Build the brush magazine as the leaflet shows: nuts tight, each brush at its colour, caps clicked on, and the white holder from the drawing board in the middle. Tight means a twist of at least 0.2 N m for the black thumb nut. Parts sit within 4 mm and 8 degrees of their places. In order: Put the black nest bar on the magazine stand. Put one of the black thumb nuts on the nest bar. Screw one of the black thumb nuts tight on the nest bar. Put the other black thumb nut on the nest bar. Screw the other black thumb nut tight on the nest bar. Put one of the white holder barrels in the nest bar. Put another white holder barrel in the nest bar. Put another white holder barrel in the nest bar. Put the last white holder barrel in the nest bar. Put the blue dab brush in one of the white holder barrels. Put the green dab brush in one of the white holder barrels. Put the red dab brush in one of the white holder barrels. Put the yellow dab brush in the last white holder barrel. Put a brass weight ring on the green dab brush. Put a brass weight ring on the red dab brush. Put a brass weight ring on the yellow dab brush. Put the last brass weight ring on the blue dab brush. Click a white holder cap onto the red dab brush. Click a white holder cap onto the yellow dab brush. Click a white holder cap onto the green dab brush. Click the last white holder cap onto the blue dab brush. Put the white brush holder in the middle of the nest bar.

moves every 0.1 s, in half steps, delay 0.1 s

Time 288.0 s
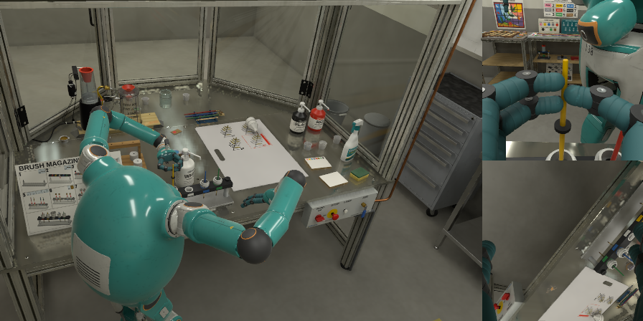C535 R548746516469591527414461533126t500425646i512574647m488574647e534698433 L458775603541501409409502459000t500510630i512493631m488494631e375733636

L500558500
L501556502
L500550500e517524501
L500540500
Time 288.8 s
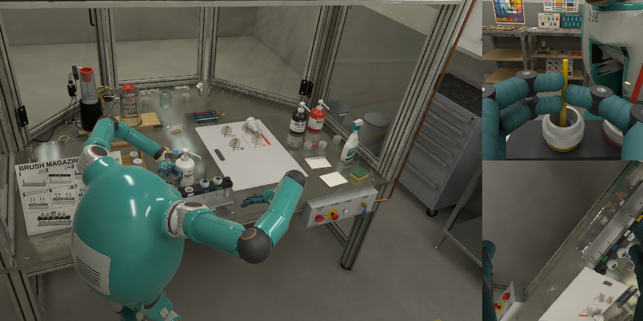C535 R548746516469591527414461533126t500425646i512574647m488574647e534698433 L458791603541501409409502459000t500510630i512493631m488494631e380743637

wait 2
Lt500497498i500502499m500502499
L500498500t500500499i500501500m500501500
Lt500502500i500498500m500498500
Lt500503500i500497500m500497500
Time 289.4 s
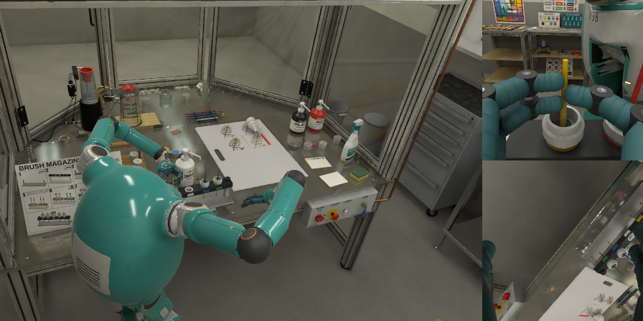C535 R548746516469591527414461533126t500425646i512574647m488574647e534698433 L458791603541501409409502459000t500510630i512493631m488494631e380743637

Lt500504500i500495500m500495500
Lt500506500i500492500m500492500
Lt500504500
hold
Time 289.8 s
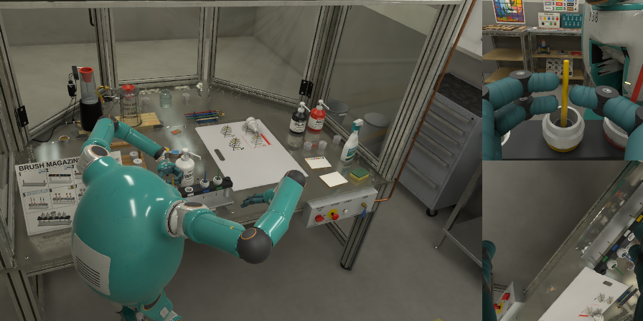C535 R548746516469591527414461533126t500425646i512574647m488574647e534698433 L458791603541501409409502459012t500516630i512486631m488487631e380743637

hold
hold
L497498509
L492496519
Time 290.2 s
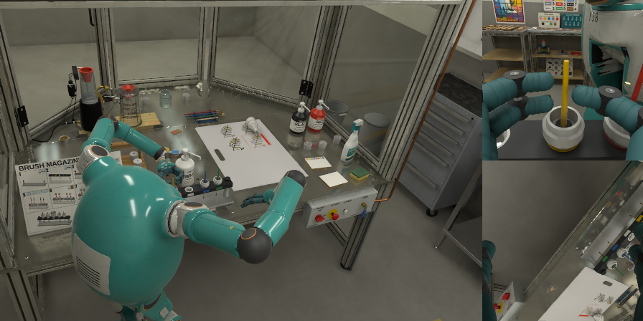C535 R548746516469591527414461533126t500425646i512574647m488574647e534698433 L458791604541501409409502459015t500517630i512485631m488485631e380743637

L485492532
L481488540
L484490535
L489494525
